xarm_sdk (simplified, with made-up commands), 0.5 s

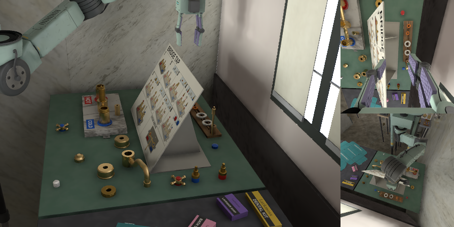R 797 100 1070, -1 -1 -100, 100 2 -1, 51. Base. Camera 427 -1116 1456, 22 86 -46, 97 -24 2
arm.set_servo_cartesian([797.3, 100.4, 1069.7, -179.5, 0.5, 91.0])
arm.set_gripper_position(362)
base.move(0.0, 0.0, 0.0)

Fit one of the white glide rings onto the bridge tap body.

arm.set_servo_cartesian([856.6, 100.7, 964.9, -180.2, 0.0, 91.0])
base.move(-0.1, 0.0, 0.0)
